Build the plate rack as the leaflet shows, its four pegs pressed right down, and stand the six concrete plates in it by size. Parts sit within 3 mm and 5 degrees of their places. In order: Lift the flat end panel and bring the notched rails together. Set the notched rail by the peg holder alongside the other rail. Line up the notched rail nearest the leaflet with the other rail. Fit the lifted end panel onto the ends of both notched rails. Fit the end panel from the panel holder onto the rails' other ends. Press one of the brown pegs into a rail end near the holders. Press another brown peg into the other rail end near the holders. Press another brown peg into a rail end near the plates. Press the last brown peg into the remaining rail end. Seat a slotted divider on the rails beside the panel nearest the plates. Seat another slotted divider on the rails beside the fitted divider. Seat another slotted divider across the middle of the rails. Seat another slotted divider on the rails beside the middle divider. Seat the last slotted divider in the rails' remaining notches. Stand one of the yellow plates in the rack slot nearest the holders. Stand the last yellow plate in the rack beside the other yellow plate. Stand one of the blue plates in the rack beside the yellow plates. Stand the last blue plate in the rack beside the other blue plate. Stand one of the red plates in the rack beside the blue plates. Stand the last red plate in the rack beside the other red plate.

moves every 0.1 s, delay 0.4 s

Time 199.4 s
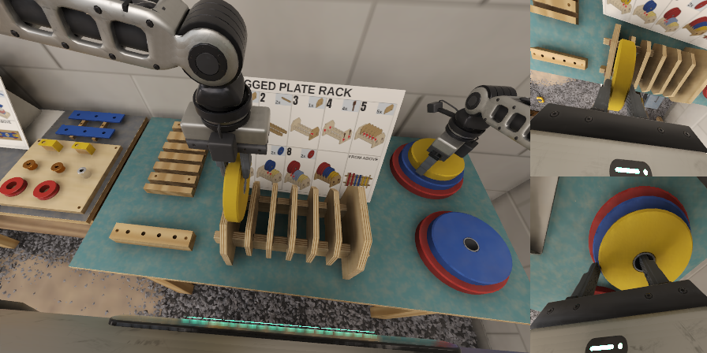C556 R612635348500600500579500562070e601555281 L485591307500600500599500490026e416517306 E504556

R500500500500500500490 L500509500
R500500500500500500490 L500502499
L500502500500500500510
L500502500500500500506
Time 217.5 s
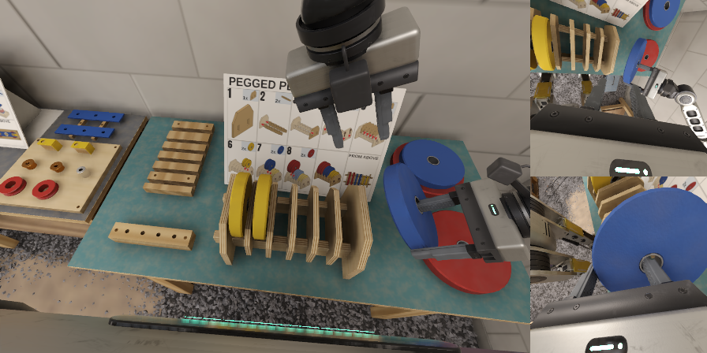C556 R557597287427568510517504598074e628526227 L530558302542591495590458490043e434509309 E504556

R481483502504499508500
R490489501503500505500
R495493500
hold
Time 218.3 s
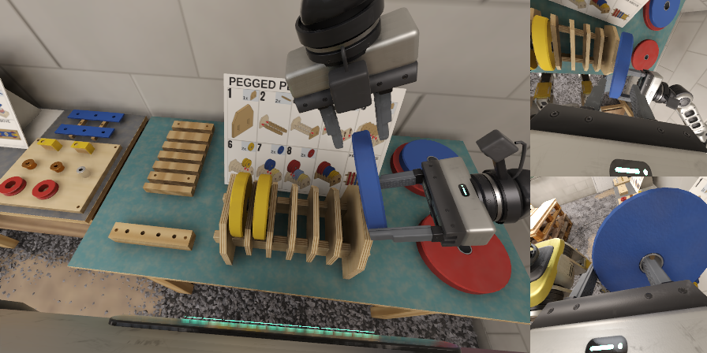C556 R537583289410543509511502599074e628533231 L530558302542591495590458490043e434509309 E504556

R500497500503500500500
hold
hold
L506512498
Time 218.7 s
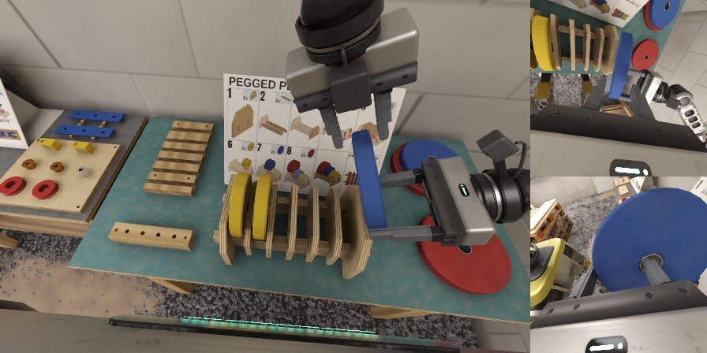C556 R537583289410542509511501599074e628533231 L529558302542591495590458490043e434509309 E504556

L512524497500499501500
L513526497e515507503
L510521497e511506502
L505512498e507504501
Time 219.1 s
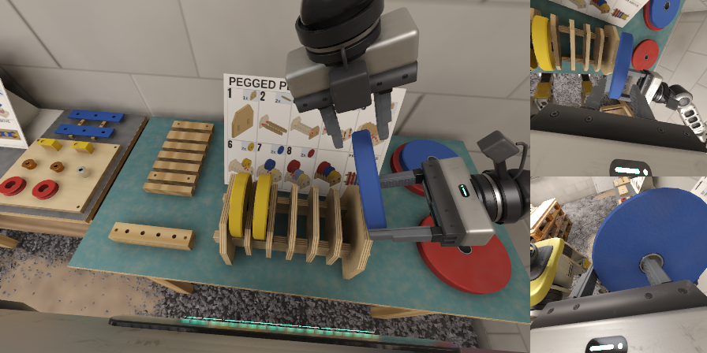C556 R537583289410543509510500599074e629533231 L531560302542591495590458490043e436510309 E504556

L501504500
hold
L499500500500500500460
L499500499500500500460
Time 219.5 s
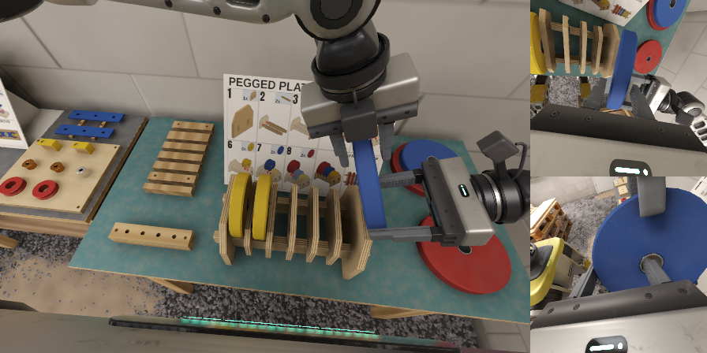C556 R537583289410543509510500599074e628533231 L535569301541591495591459491043e441513310 E504556

L500500499500500500461
hold
hold
hold
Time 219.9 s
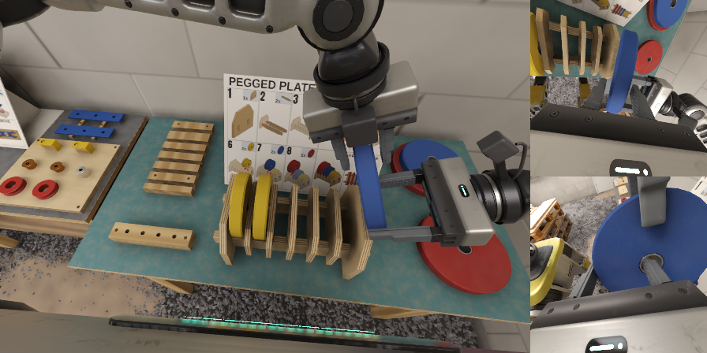C556 R537583289410543509510500599074e628533231 L535569301541591496590458491026e440513310 E504556

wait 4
R499499500501500500511
hold
hold
hold
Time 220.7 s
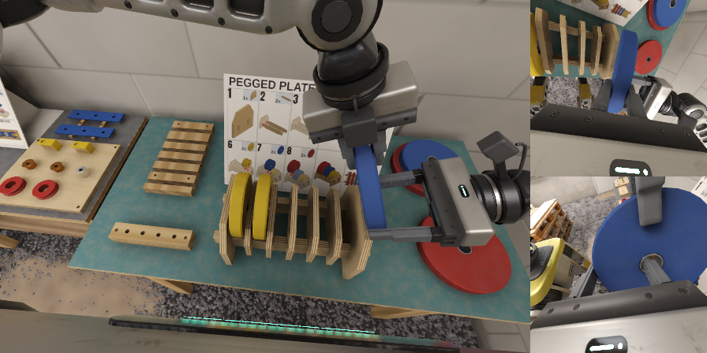C556 R537583289410542509510500599074e628533231 L535569301542591495590458491026e440514310 E504556

hold
R500500500 L500496500
R500500500500500500500
hold
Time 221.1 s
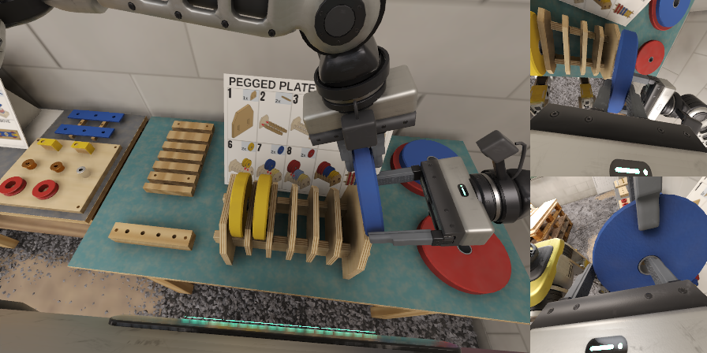C556 R537583289410542509510500599085e628533232 L535570301540592495591460491026e441514310 E504556

R507497499
R519491497
R530493501499501497500 L493497500500500501500
R536502511498503493500 L482500502501500507500
R537513520496505489500 L472501503502500511500
R535522525494507486500 L466502505502500514500
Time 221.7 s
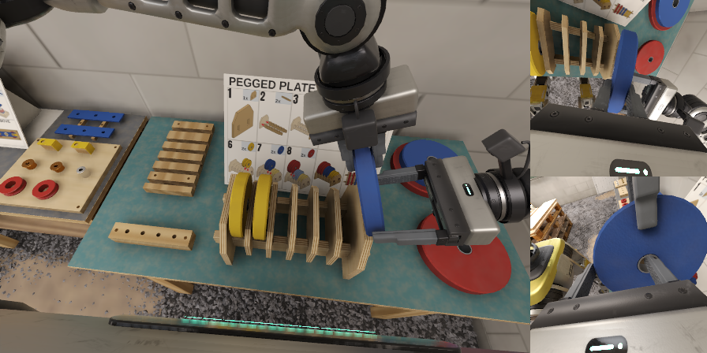C556 R541581289410542509511500599085e629530229 L535570301540591495591460491026e441514310 E504556

R532526527494507485500 L463502504502501515500
R532527529494507485500 L463502504502501515500
R532527529494507484500 L467501504502500514500e496487496
R532527528494507484500 L474501503501500511500
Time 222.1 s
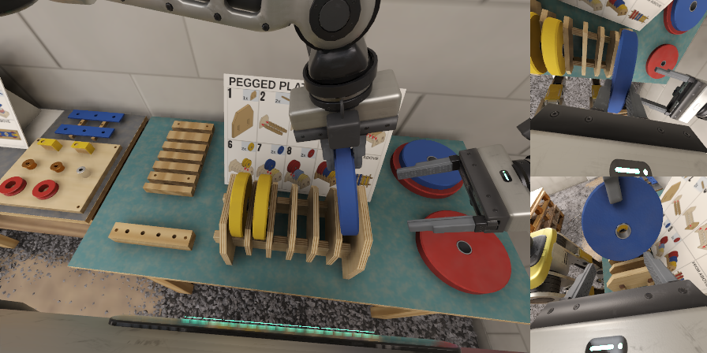C556 R558587298420559513519505598085e629528228 L522573303520598497597479490026e439510309 E504556

R533526527494507484500e497515520 L484499502501500507500
R533526527494507484500 L492497500
R533525528495507484500
R533526527494507484500 L500496500
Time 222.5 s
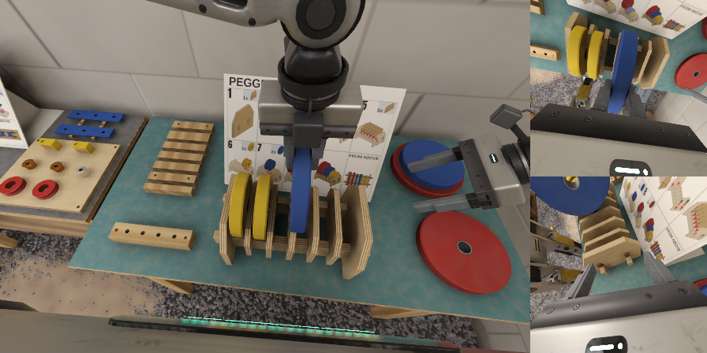C556 R571598309435575514529508595085e628537236 L510575304503600500599497489026e438507308 E504556

R533526527494507484500
R533525527494507484500
R533525527494507484500
R533525526495507485500
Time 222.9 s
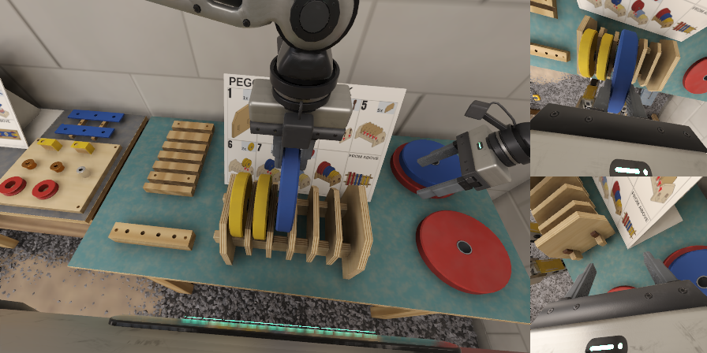C556 R585609322456589512541508591085e625543247 L508575304500600500599500489026e437506308 E504556

R532524526495507485500
R531523525494506485500
R527519521495505487500
R521515516497504490500
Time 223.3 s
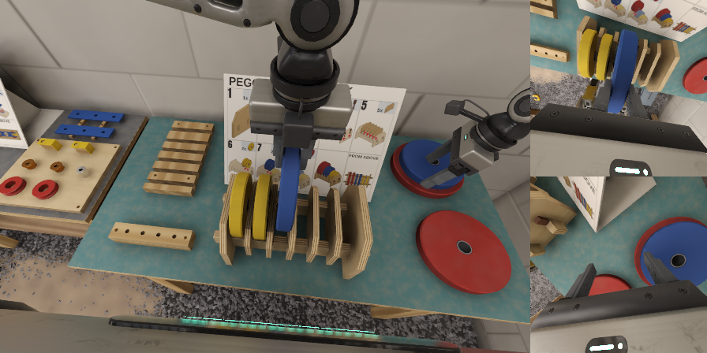C556 R600620334478597507552505585085e619550260 L508575304500600500599500489026e437506308 E504556

R513509510499503493500
R505504504
hold
hold
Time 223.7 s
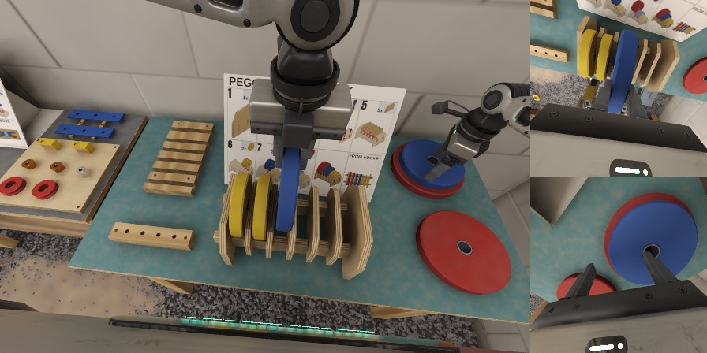C556 R612629343497600501560501580085e609554274 L508575304500600500599500489026e437506308 E504556

hold
hold
hold
hold
hold
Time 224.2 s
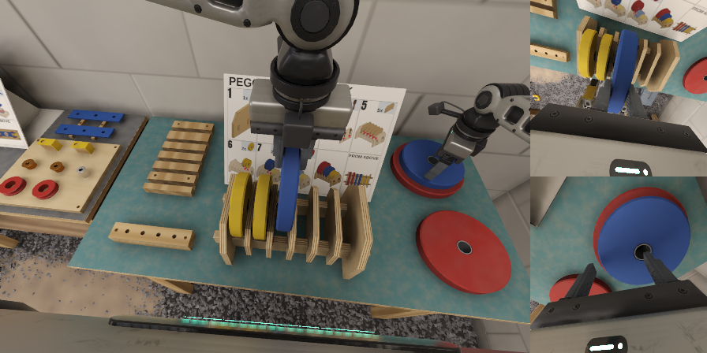C556 R613630345500600501561499580085e607554275 L508575304500600500599500489026e437506308 E504556

hold
R499513499499499500500 L499505500
R499525498 L498515500
R499527499 L498525500
R500521500 L500530500
R500513499 L500532499
R500504500500500500460 L500529500e506513503
R501499500500500500460 L500519500
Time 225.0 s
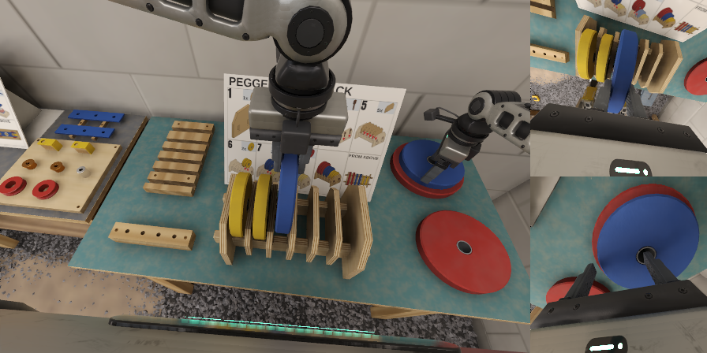C556 R613637344500600500560500580085e603558277 L508580304500600500599500489026e437510309 E504556

R499499499500500500460 L500508499
R500499500500500500490 L500500499
R500499500500500500490 L500499499500500500510
R500499500500500500490 L500499500499500500506
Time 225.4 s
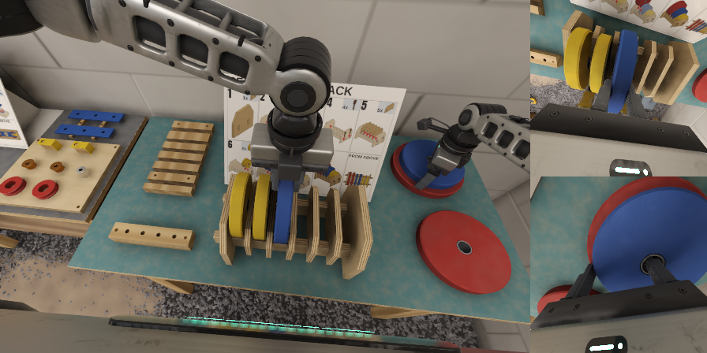C556 R613642344500600500560500580073e601560278 L507597305500600500599500489026e440517311 E504556

hold
hold
L499501499
hold
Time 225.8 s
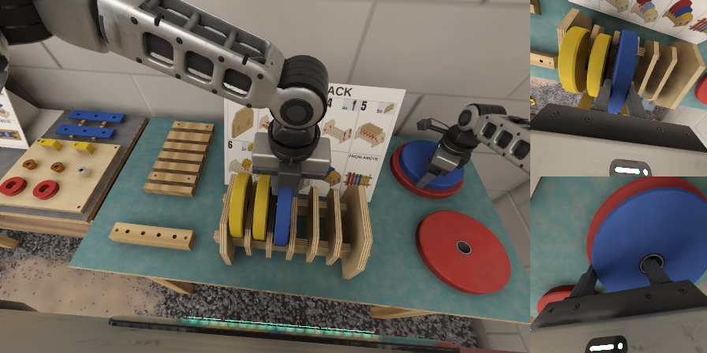C556 R613642344500600500560500580074e601560278 L508597305500600501599500489036e440517311 E504556

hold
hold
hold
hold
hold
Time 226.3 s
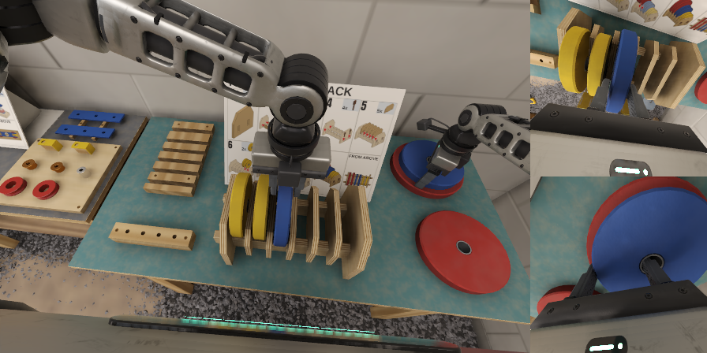C556 R613642344500600500560500580074e601560278 L507597305500600500599500489032e440518311 E504556

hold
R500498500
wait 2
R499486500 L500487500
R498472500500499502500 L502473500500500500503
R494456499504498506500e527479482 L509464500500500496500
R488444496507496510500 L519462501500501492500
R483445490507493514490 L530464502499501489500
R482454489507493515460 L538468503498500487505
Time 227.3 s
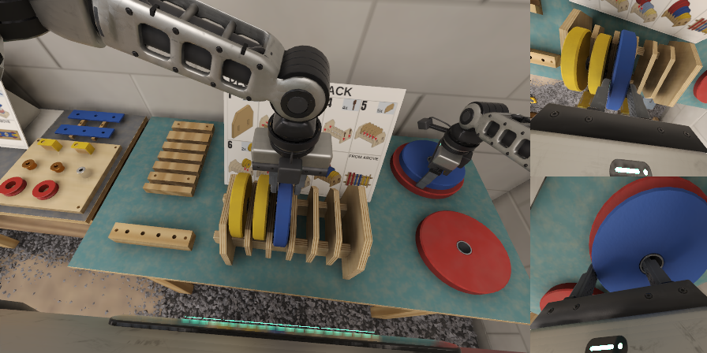C556 R612635344497600499559503581075e603558277 L508589305501600500599499489035e439515310 E504556

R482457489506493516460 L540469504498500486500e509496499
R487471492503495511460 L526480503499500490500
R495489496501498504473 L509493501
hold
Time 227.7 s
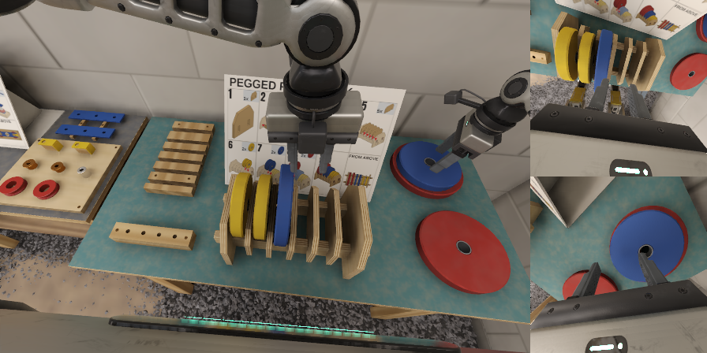C556 R606615341480598507552504585053e616549266 L520575306516599498598484489040e440511310 E504556

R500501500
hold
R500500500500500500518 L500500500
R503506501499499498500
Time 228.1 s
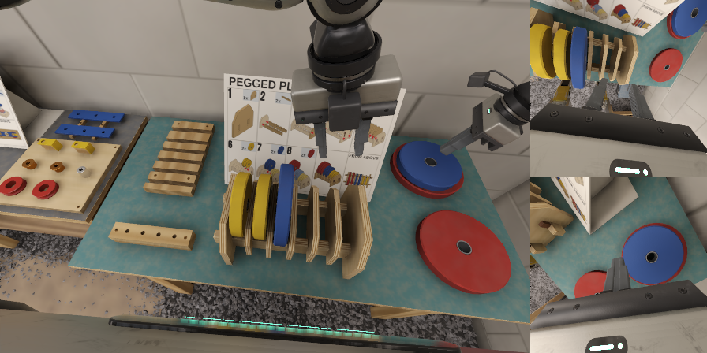C556 R603607339471595509548506587000e619547262 L527570307524597497596476489040e442510309 E504556

R507515501499498494540
R510525502498496491529
R513532504497495488530
R515534505497495487500
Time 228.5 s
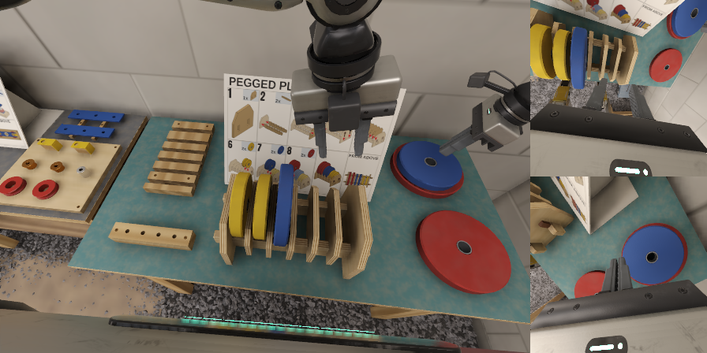C556 R604608339472596509548506588018e618547263 L527570307524597497596476489040e442510310 E504556

R515532504497495488512
R512527503497496489500
R509520503498497492500
R506512501499498495500
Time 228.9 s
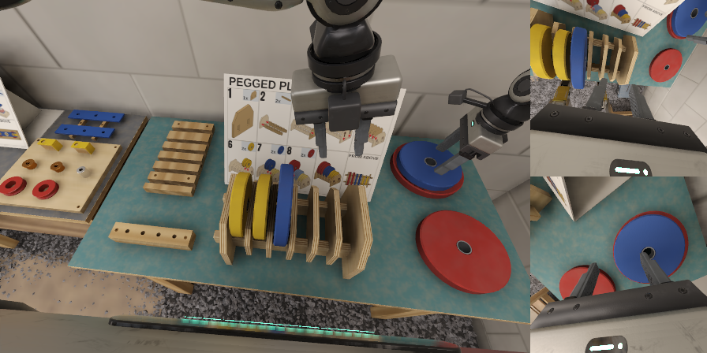C556 R610623341490599503541502591084e614551268 L527570307524597497596476489040e442510309 E504556

hold
hold
hold
hold
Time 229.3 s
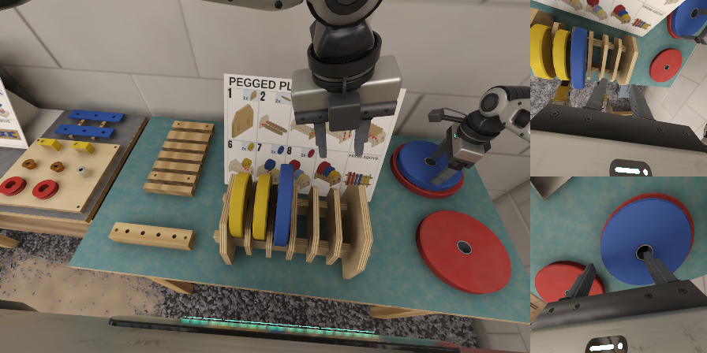C556 R613630341499600500538501593085e609554273 L527570307524597497596476489040e442510309 E504556

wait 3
R500501500
hold
hold
R499502500
R499511501499499501500
R500521502498499501500
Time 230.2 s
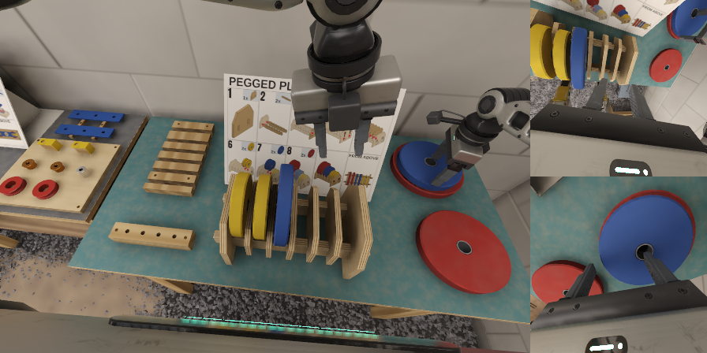C556 R613630341500600500538500593085e609555273 L527570307524597497596476489040e442510310 E504556

R501524501
R501521500
R501511500500500500500
R500503500
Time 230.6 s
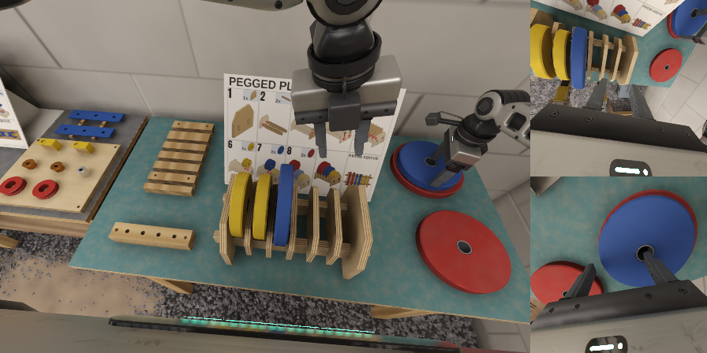C556 R613635342499600498537502593085e606557275 L527570307524597497596476489040e442510310 E504556

R500500500
R499500500500500500460
R500500500500500500460
R500500500500500500460
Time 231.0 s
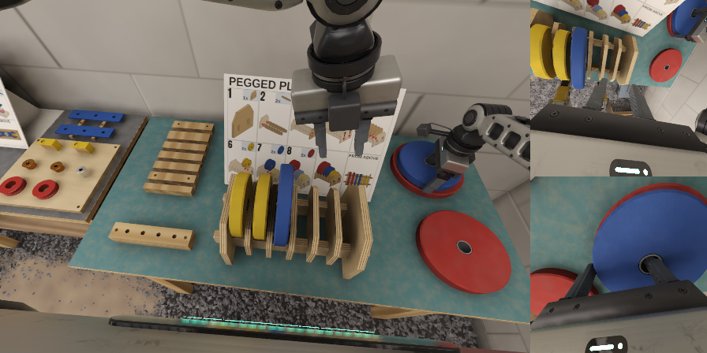C556 R613641342499600498537503593085e603559277 L527570307524597497596476489040e442510310 E504556

R500500500500500500490
R500500500500500500490
R500500500500500500490
hold
